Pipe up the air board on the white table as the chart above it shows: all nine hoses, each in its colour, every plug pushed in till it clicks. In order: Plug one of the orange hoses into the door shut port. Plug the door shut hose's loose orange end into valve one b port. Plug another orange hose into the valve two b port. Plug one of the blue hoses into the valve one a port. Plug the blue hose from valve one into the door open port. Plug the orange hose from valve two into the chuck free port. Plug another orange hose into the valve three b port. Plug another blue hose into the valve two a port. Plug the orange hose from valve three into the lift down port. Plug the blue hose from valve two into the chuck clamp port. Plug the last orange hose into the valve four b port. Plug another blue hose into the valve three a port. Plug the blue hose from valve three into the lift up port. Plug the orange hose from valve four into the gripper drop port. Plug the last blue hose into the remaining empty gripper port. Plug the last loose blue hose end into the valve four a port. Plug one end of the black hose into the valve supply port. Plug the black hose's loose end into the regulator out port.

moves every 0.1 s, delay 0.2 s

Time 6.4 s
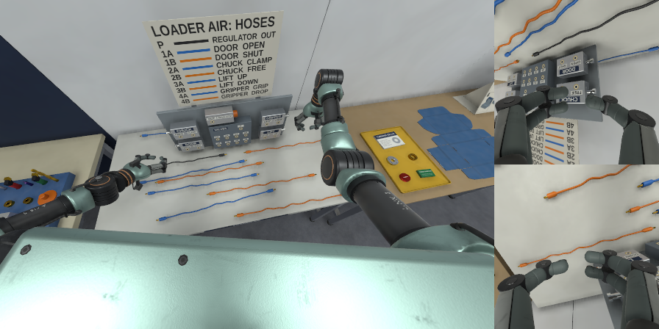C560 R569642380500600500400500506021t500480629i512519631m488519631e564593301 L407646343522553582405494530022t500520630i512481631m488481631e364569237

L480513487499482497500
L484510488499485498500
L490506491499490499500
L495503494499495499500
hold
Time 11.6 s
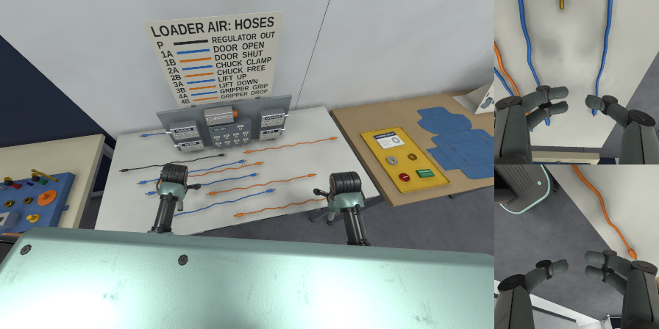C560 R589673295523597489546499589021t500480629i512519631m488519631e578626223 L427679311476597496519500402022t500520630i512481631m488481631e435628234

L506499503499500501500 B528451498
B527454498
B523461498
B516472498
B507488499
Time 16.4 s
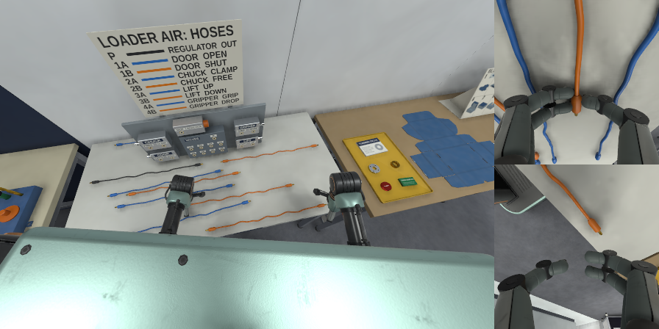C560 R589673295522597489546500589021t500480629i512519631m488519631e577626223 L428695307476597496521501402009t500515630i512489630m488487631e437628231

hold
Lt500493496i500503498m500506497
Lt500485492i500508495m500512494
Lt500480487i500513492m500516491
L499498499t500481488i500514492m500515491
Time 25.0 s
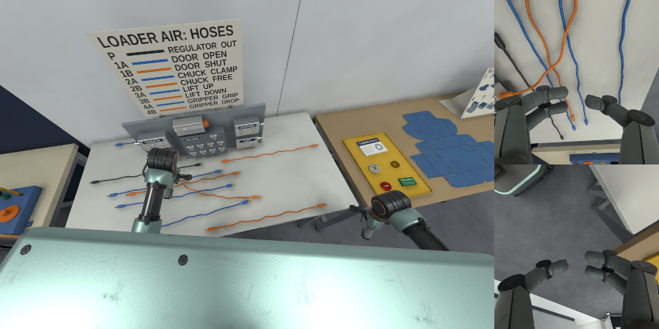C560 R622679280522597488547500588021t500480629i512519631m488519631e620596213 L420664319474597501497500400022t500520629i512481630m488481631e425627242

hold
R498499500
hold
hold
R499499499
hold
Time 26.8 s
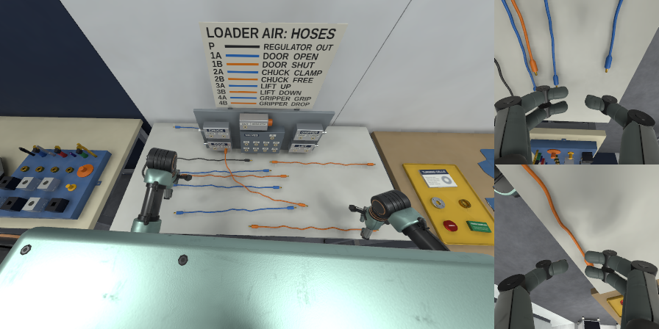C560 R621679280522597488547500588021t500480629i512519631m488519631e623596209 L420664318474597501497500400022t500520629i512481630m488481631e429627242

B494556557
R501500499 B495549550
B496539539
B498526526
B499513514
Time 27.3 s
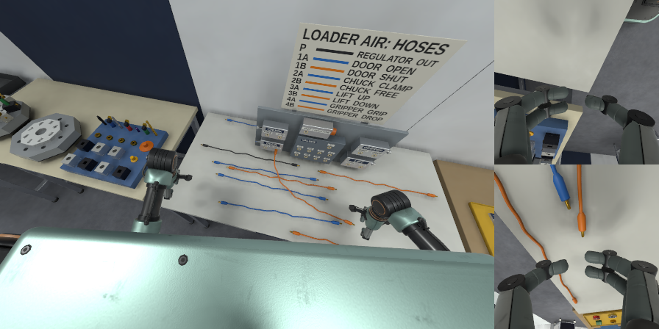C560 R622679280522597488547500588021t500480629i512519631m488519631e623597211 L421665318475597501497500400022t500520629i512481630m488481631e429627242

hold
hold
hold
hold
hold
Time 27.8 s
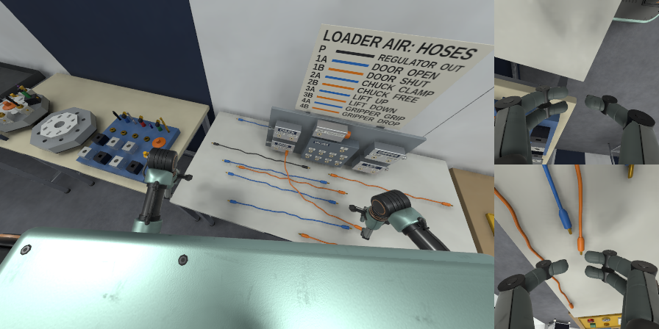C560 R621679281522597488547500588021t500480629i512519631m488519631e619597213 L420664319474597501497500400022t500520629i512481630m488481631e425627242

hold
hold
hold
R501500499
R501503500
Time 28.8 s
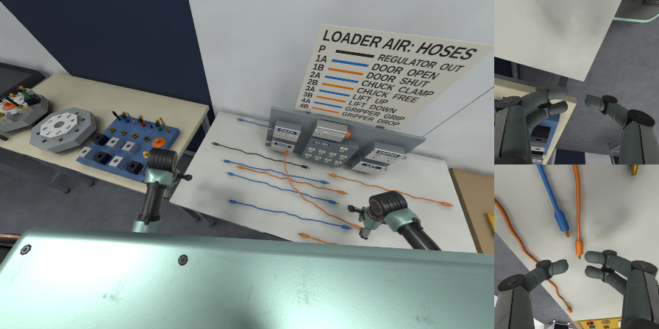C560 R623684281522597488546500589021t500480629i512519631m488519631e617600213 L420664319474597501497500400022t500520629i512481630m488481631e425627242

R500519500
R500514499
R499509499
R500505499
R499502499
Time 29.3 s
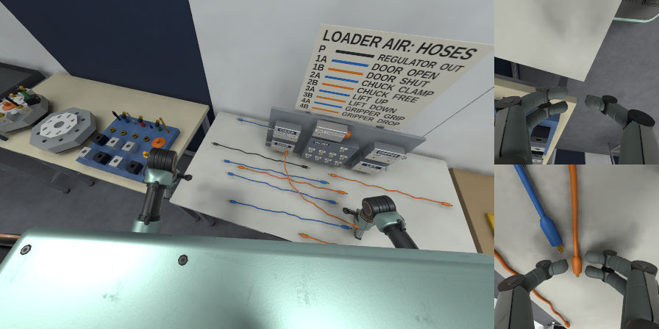C560 R624695282522597488546501589021t500480629i512519631m488519631e608609215 L420664319474597501497500400022t500520629i512481630m488481631e425627241

hold
Ri500501501
hold
Rt500504500i500497501m500496500
Rt500505500m500495500
Ri500496501m500495500
R500500498t500504500i500496501m500495500
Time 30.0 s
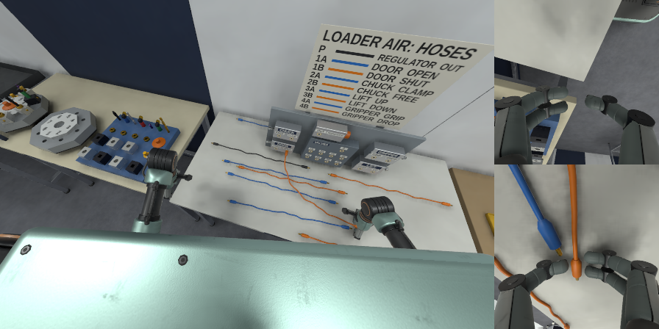C560 R624695282522597489546500589018t500482629i512517629m488517631e607610215 L420664319474597501497500400022t500520629i512481630m488481631e425627242

Rm500495500
Rt500498500i500497501m500499500
Ri500496501
Rm500501499
Ri500496501
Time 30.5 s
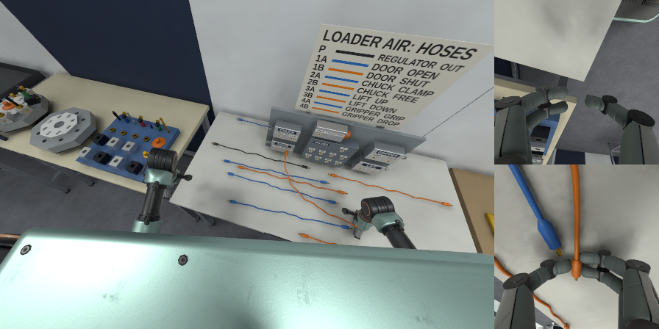C560 R624695282522597489546500589011t500484630i512512630m488513631e607610215 L420664319474597501497500400022t500520629i512481630m488481631e425627242

Ri500496501
Rt500508496i500497498m500494497
Rt500515492i500492495m500488494
R500500498t500520487i500487491m500484491
R500494498t500518489i500487492
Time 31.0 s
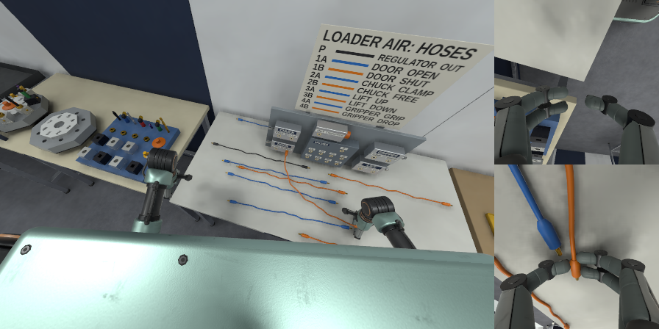C560 R624695282522597489546500589008t500485629i512508630m488512630e607610215 L420664319474597501497500400022t500520629i512481630m488481631e425627242

R498487500500498500500
R492481508500492500500t500515491i500488494m500486494
R485478518500485500500t500513492i500490494m500488494
R476480530500476500500m500487494
R469483539501469500500t500514492i500489494
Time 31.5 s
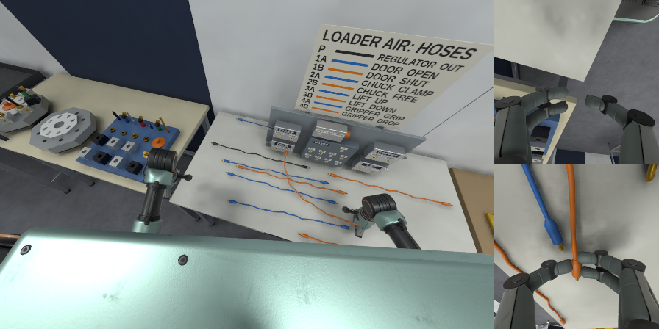C560 R621690285523597490539500592007t500487629i512508630m488512631e609608215 L420664319474597501497500400022t500520629i512481630m488481631e425627242

R466489543501466500500
R466493546500465500500
R467496546500465500500t500515490i500488493m500486492
R467498546500464500500t500517489i500486492m500484491
R467499545500464499500t500518487i500485490m500483490
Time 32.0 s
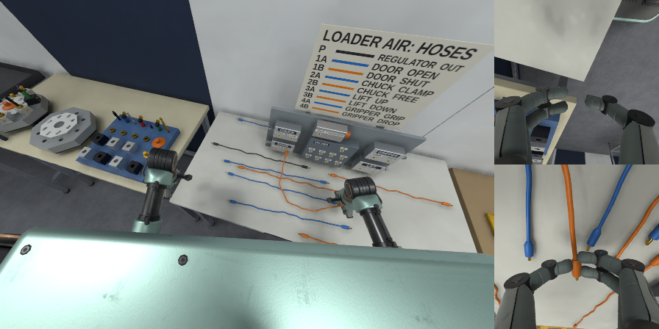C560 R606684306524597504484500599007t500487630i512509631m488512631e595619223 L420664319474597501497500400022t500520629i512481630m488481631e425627242

R466500545500464499500i500485491
R466500545500464500500i500485490
R467500545501464500500
R469499545501465500500
R470499545500466500500
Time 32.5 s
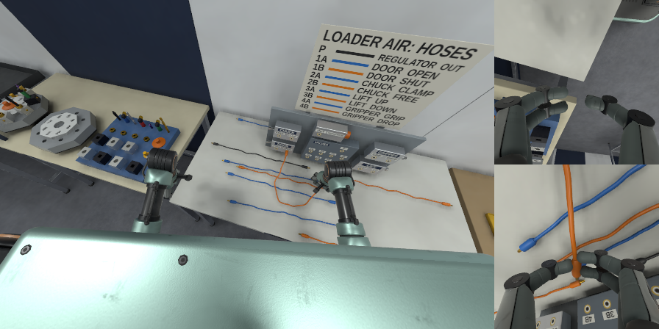C560 R589684330517597517428500570006t500487630i512508631m488512631e576627239 L421664319474597501497500400022t500520629i512481630m488481631e425627241

R475499542500472500500
R483500536501479500500t500519486i500484490m500482489
R493500527501487500500
R500500515
R502500506t500518487i500485490m500483490
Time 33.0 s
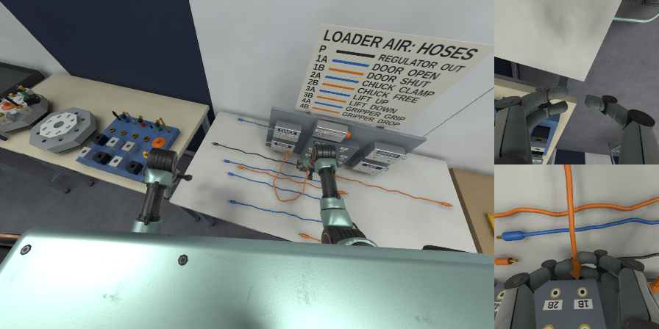C560 R577685352507597524404500527006t500487630i512508631m488512631e567625257 L421664318474597501497500400022t500520629i512481630m488481631e426627241

Rt500515490i500488492m500486492
Rt500514491i500488493m500486493
hold
hold
R500498501500501500500
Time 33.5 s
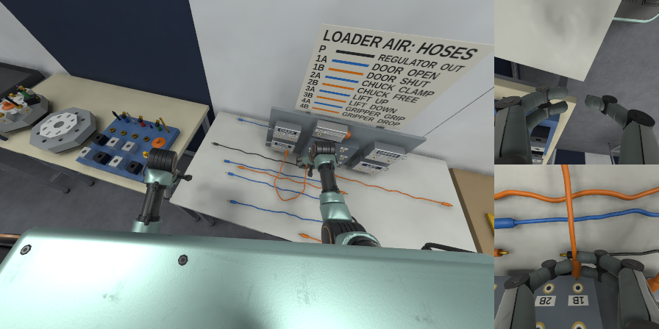C560 R577685355507597524403500525006t500487630i512508631m488512631e567623262 L420664318474597501497500400022t500520629i512481630m488481631e425627241

R500497503499502501500
R500496504499503501500
R500497504499503500500
R500497504499502500500
R500497504
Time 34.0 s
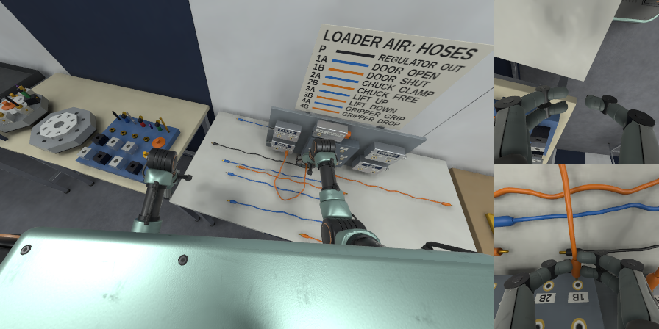C560 R577684357506597523404500528006t500486630i512508631m488511632e567623264 L420664318474597501497500400022t500520629i512481630m488481631e425627241

R501498504499501500500
R501499504
R502499505
R502498505
R502498505
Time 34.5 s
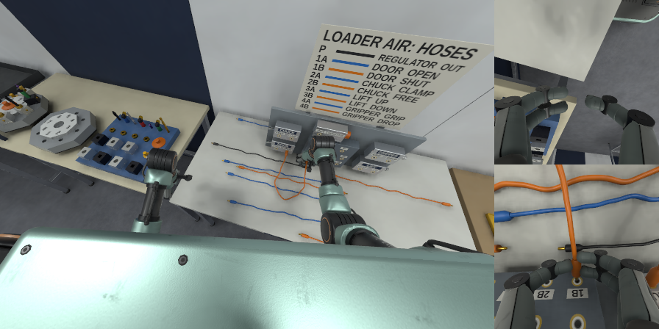C560 R577684359507598521405500530006t500486630i512508631m488511632e567621267 L420664318474597501497500400022t500520629i512481630m488481631e425627241

R502499504
R502498506t500516490i500487492m500485492
R503498507t500518488i500486491m500484491
R503497509501500500500t500519487i500485490m500483490
R503498508t500520485i500484489m500482488
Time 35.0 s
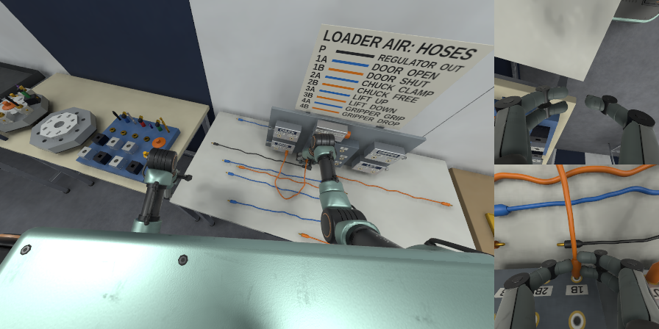C560 R578684362507598521405500530006t500487630i512508631m488511632e567620271 L421664319474597501497500400022t500520629i512481630m488481631e426627242

R504497510m500482489
R505496511
R505496513
R505496515
R504496512
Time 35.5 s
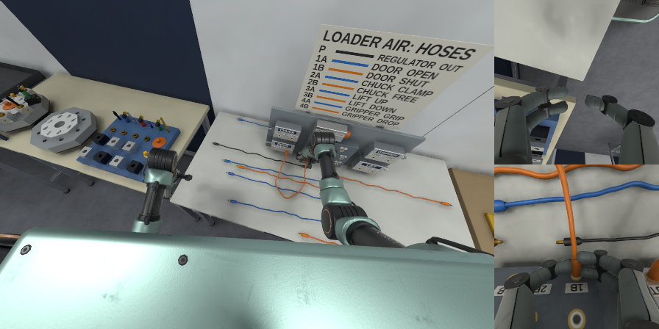C560 R579684364507598520405500530006t500487630i512508631m488511631e568619274 L421664319474597501497500400022t500520629i512481630m488481631e426627243

R504495511502500500500
hold
hold
R503495508t500520486
R503495506t500514490i500490492m500488492
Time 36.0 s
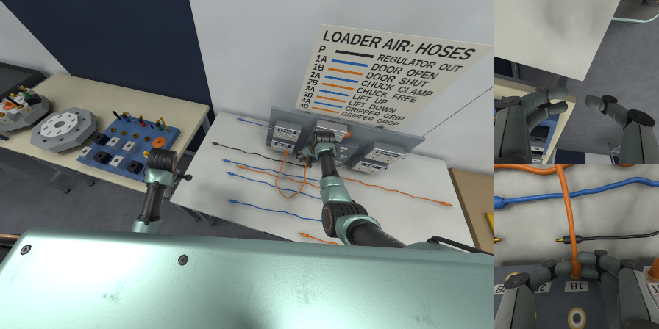C560 R579684365506598520405500530006t500487630i512508631m488512631e568618275 L421664319474597501497500400022t500520629i512481630m488481631e426627243

R502495504t500503497i500502497m500499497
R501496503t500494500i500510499m500506499
R501496503t500493501i500511500m500508500
R500496500t500492501i500510500m500508500
R499492495t500496500i500504501
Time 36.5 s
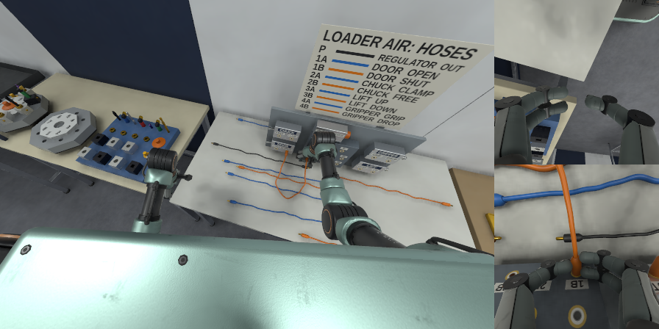C560 R579683364507597521405500530012t500485629i512513630m488514630e568618273 L420664319474597501497500400022t500520629i512481630m488481631e425627241

R499485492500501500500t500499499i500501500
R502481487500504500500i500499500m500501500
R506480482500510500500t500501500m500499501
R515484476500520500500
R524491472501528500500m500499500
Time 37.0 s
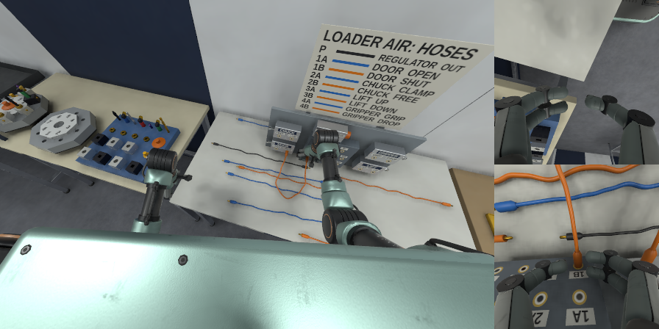C560 R579677360507597521406500534023t500479629i512519631m488520630e568620269 L421664318474597501497500400022t500520629i512481630m488481631e425627241

R529497470501532499500
R530499470500534499500
R531499470500536499500
R531499471500536499500
R531499471500536499500
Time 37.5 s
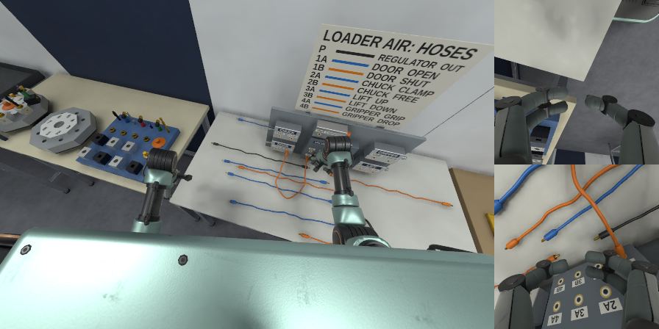C560 R592674346518597515436500577022t500480630i512519631m488519630e574623259 L420664318474597501497500400022t500520629i512481630m488481631e425627241

R530498471500535500500
R531497472500535499500
R531498472500535499500
R527501476500531499500
R522504480500525499500
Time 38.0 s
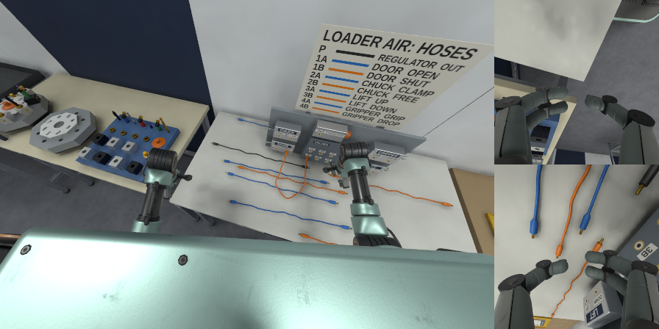C560 R609673331525597501495500600022t500480630i512519631m488519630e585622252 L420664318474597501497500400022t500520629i512481630m488481631e425627241

R514507486500517500500
R508509492500510500500
R503506496
hold
hold
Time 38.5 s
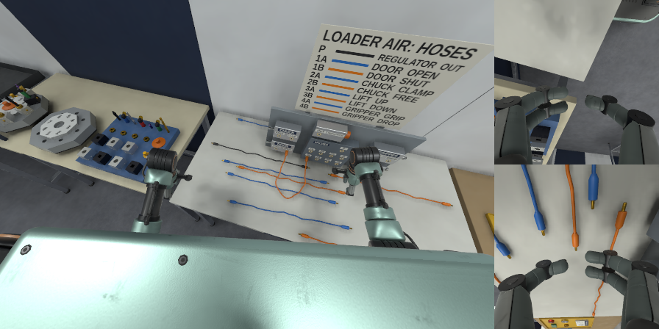C560 R617677324525597493528500596022t500480630i512519631m488519630e593620249 L420664318474597501497500400022t500520629i512481630m488481631e425627241

hold
R500504499
R500510499
R499518498
R499524498500499501500
R499527498
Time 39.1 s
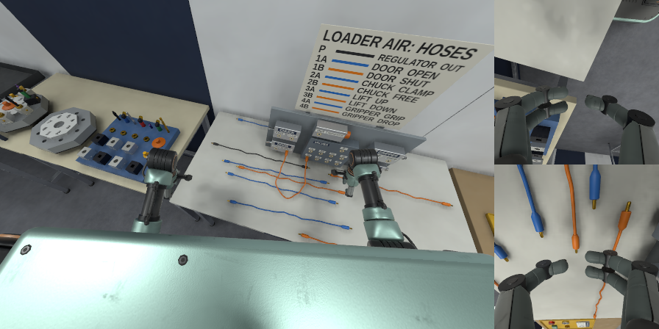C560 R617680323525597493528500596022t500480630i512519631m488519630e593620249 L420664318474597501497500400022t500520629i512481630m488481631e425627241

R500525499
R500520499
R499516499
R500510499
R500506499501500500500
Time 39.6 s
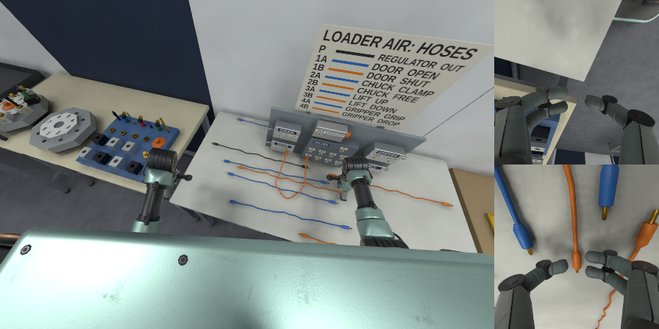C560 R617693323524597492527501596022t500480630i512519631m488519630e589621250 L420664318474597501497500400022t500520629i512481630m488481631e425627241

hold
hold
hold
R498501499t500505500i500496501m500495500
R497501500
Ri500496501
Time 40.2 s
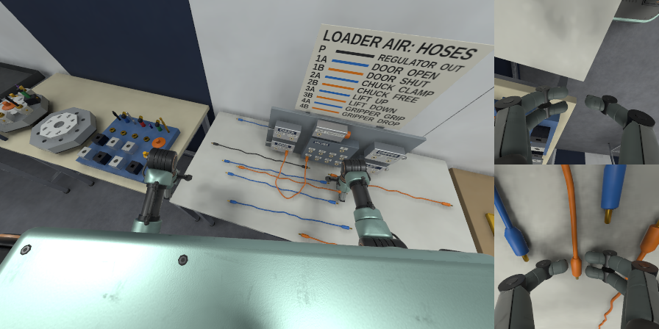C560 R617695323524597493527500596022t500480630i512518630m488519630e588621251 L420664318474597501497500400022t500520629i512481630m488481631e425627241

Rt500503500i500496501m500495500
Rt500503500i500496501m500495500
Rt500501500i500496501m500495500
Rt500498500i500496501m500501500
Ri500496501
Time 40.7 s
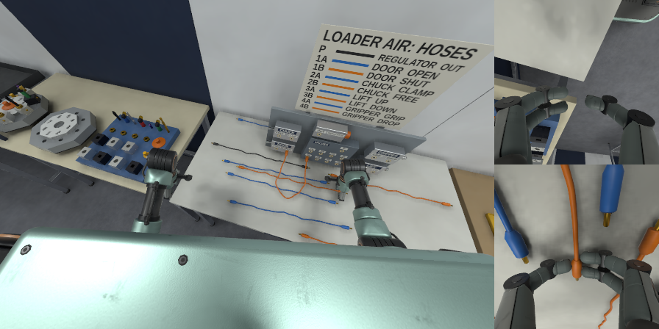C560 R617695324524597493527500596010t500485630i512512629m488513631e588621251 L420664318474597501497500400022t500520629i512481630m488481631e425627241

Rt500501499i500501500m500499499
Rt500509496i500496498m500493497
Rt500516491i500491495m500487494
R499499498t500519487i500487492m500484491
R499494498i500486492
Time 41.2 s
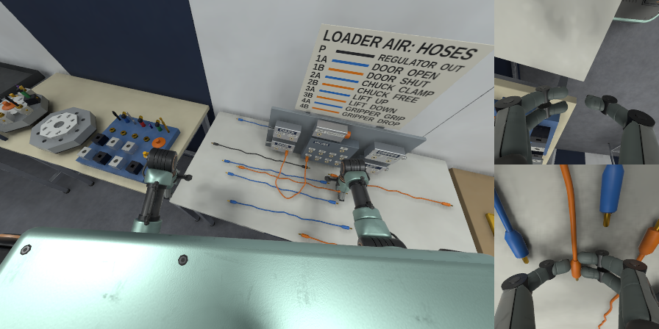C560 R617695324524597493527500596009t500485630i512510629m488512630e588621251 L420664318474597501497500400022t500520629i512481630m488481631e425627241

R499487499500498500500t500517488i500487493
R495482503500491500500t500514491i500490495m500487493
R489481506500483500500t500513492
R482482512500474500500
R479485517500469501500
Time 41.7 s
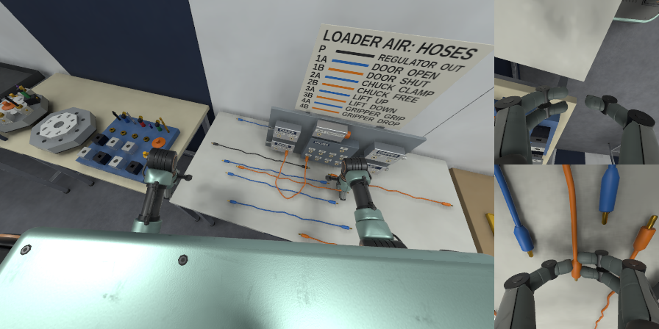C560 R616691324524597495522500597006t500487629i512509629m488512631e588622249 L420664318474597501497500400022t500520629i512481630m488481631e425627241

R478487522500466501500
R478488525501465501500t500514491i500489494m500486493
R477490525501466501500i500490494m500487493
R477491524500466501500
R477494521500465500500i500490495
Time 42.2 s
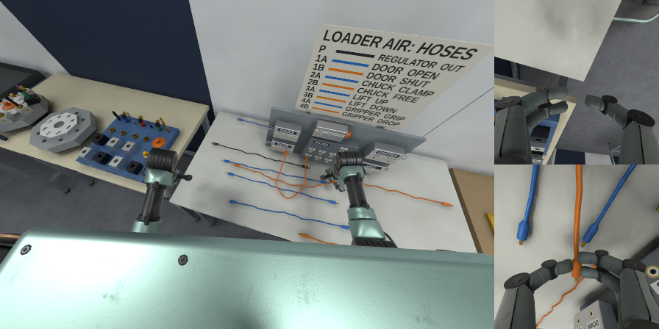C560 R605684334522597508468500595006t500487629i512509630m488512631e584623250 L420664318474597501497500400022t500520629i512481630m488481631e425627241

R478498518500465500500i500489494m500486492
R478502515500466500500i500490494m500487493
R479504513500467500500
R482505511500471500500
R488505510500477499500
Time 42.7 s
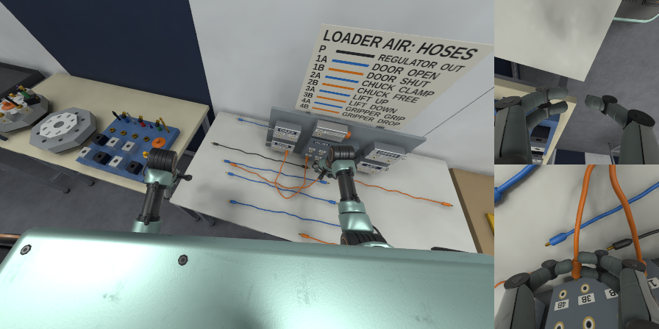C560 R594682345513597519419500559006t500487629i512509630m488511631e578624255 L420664318474597501497500400022t500520629i512481630m488481631e425627241

R494504510500486499500
R499502510501494500500
R501500506
hold
R500498499500500500500
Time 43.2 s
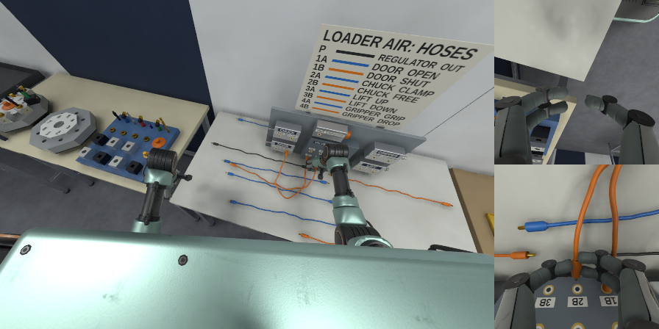C560 R588685351507597522404500528006t500487629i512509630m488511631e575623259 L420664318474597501497500400022t500520629i512481630m488481631e425627241

hold
hold
R500498501500499500500
R501497502
R501496503499499500500
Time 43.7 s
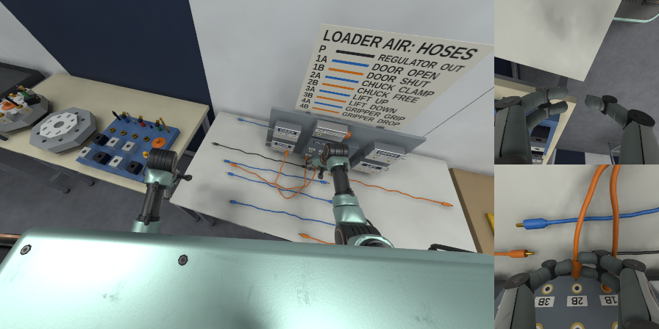C560 R588685352507597522404500528006t500487629i512509630m488511631e575623260 L420664318474597501497500400022t500520629i512481630m488481631e425627241

R501496502499499500500
R501497502
R502497502500499500500
R502497504
R501498505
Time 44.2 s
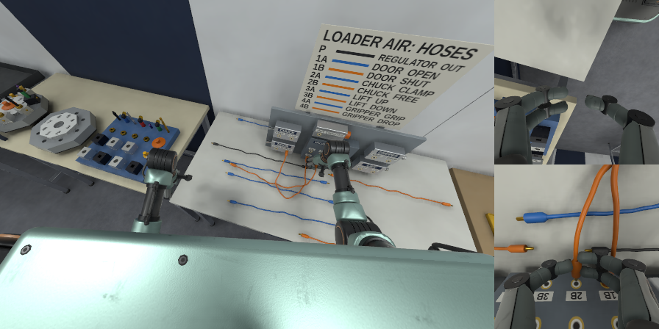C560 R589684354506597522403500526006t500487629i512509630m488511631e576622262 L420664318474597501497500400022t500520629i512481630m488481631e425627241

R501499505
R501500504
R502499504
R502498505
R502497506t500515490i500489494m500486492
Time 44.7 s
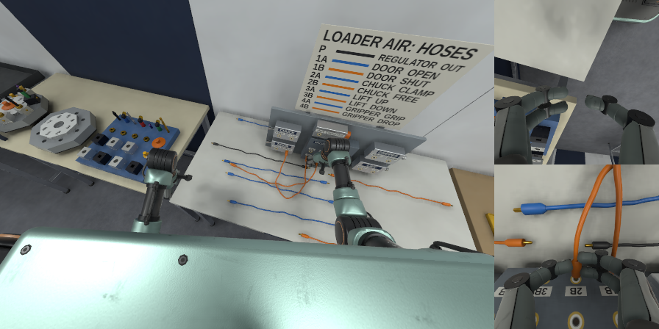C560 R590684356506597522403500525006t500487629i512509630m488511631e576621265 L420664318474597501497500400022t500520629i512481630m488481631e425627241

R502497507t500516489i500488493m500484491
R503497508t500518487i500486492m500483490
R503497509t500519486i500485491m500482489
R503496509
R504495511
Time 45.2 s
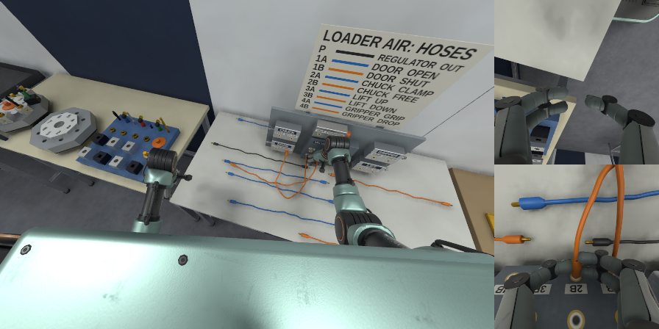C560 R590684359506598521403500525006t500487629i512509630m488511631e576620268 L421664319474597501497500400022t500520629i512481630m488481631e425627242

R504495513
R505495514
R505495514
hold
hold
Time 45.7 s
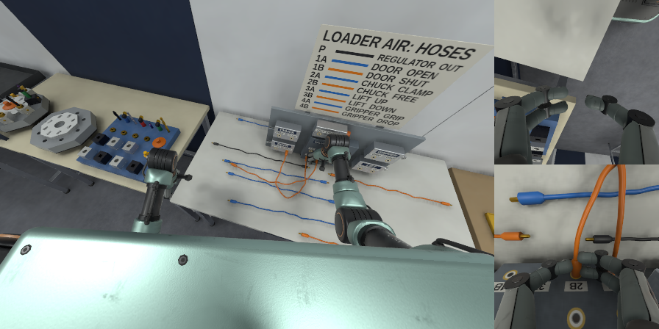C560 R591684361506598520403500525006t500487629i512509630m488511631e576618271 L421664319474597501497500400022t500520629i512481630m488481631e426627242

R503494508t500517488i500487492m500484491
R502494505t500508494i500496496m500493495
R501495503t500497499i500506500m500504499
R501495502t500493500i500510500m500508499
Rt500492500i500510501m500508500
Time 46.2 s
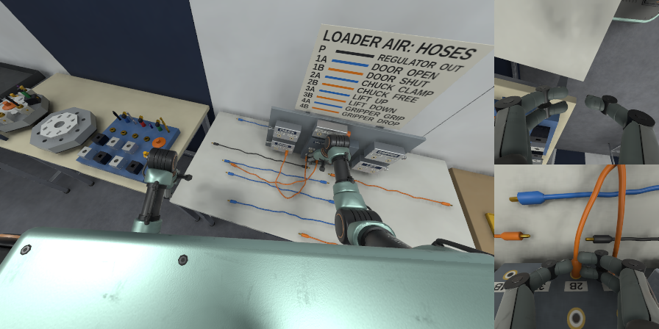C560 R591684360506598521403500525007t500487630i512509630m488511631e576619270 L421664319474597501497500400022t500520629i512481630m488481631e425627242

R499497498t500494501
R499492495t500498500i500503500
R498486492500501500500m500501500
R499483489500505500500t500501500i500499500
R499484486500511500500m500499500
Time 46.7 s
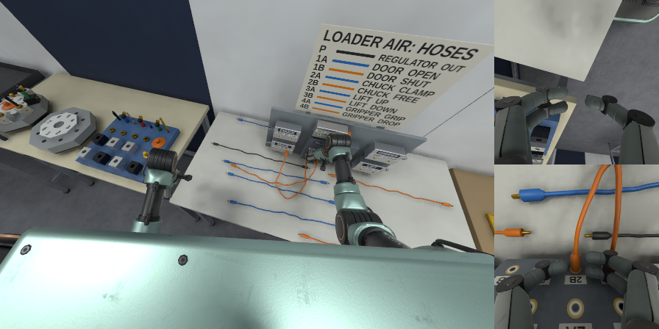C560 R591681359506597522403500525023t500479629i512520631m488519630e576619268 L420664318474597501497500400022t500520629i512481630m488481631e425627241

R501488484501520500500
R503492482501528500500
R504496481501533500500
R505498480501534500500
R505499480501535500500
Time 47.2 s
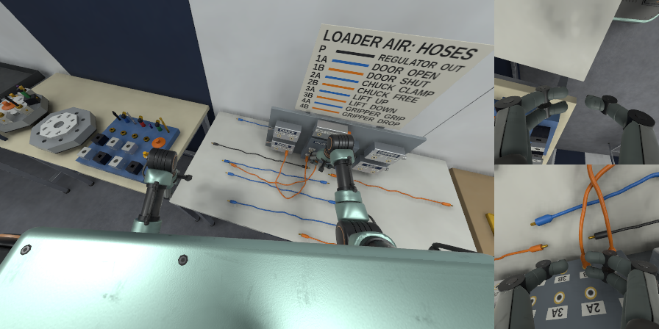C560 R591675352513597520416500555022t500480629i512519631m488519630e576622262 L420664318474597501497500400022t500520629i512481630m488481631e425627241

R505498481501535499500
R505499482500535499500
R506499484500536499500
R507499488500535499500
R507500489500535499500
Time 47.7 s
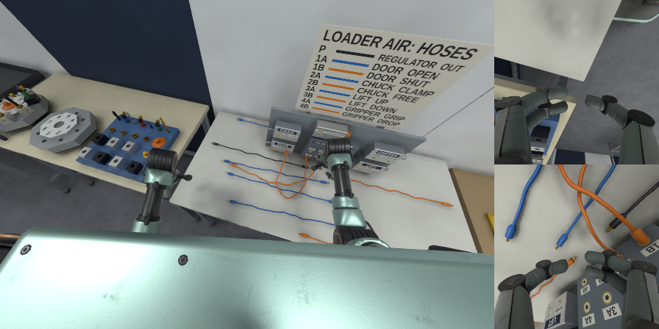C560 R594675342523597510464499593022t500480629i512519631m488519630e574624257 L420664318474597501497500400022t500520629i512481630m488481631e425627241

R506501491500530500500
R506502493499525500500
R504503496499517500500
R503504497500511500500
R501503498
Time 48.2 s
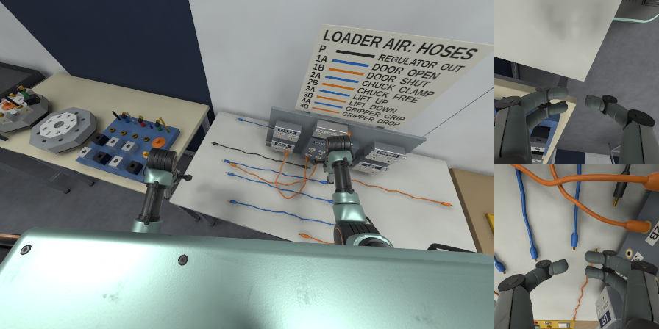C560 R598676338526597495517500598022t500480629i512519631m488519630e575623261 L420664318474597501497500400022t500520629i512481630m488481631e425627241

hold
hold
hold
R500504499500500500500
R500510498
R500518498
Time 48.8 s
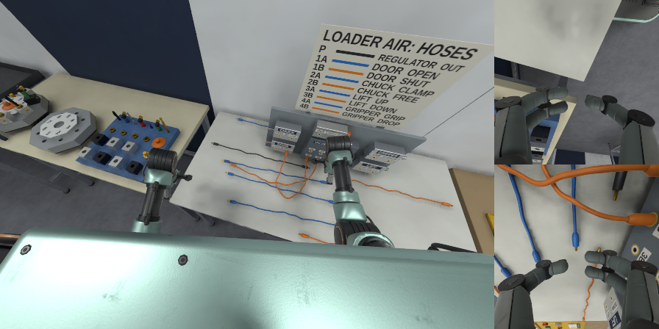C560 R598677337525597494523500597022t500480629i512519631m488519630e575622261 L420664318474597501497500400022t500520629i512481630m488481631e425627241

R500525498500501501500
R500527498
R500525499
R500521499
R500516499
